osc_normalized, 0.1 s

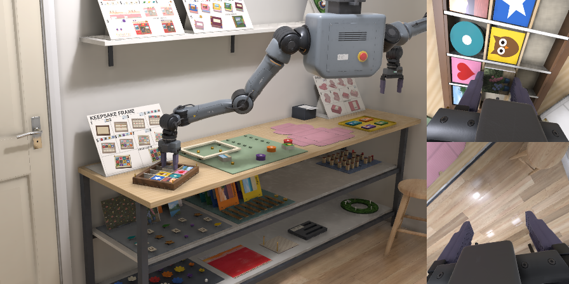R 389 -533 304, 0 0 -100, 0 -100 0, 94. L 167 747 51, 0 0 -100, 63 78 0, 49. Base. Camera -2294 1259 908, 92 -27 -28, -28 -96 1

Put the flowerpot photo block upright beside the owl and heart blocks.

[0.000, 0.000, 0.000, 0.000, 0.000, 0.000, -1.00, -0.001, -0.002, -0.015, 0.000, 0.000, 0.000, -0.26, 0.000, 0.000, 0.000]
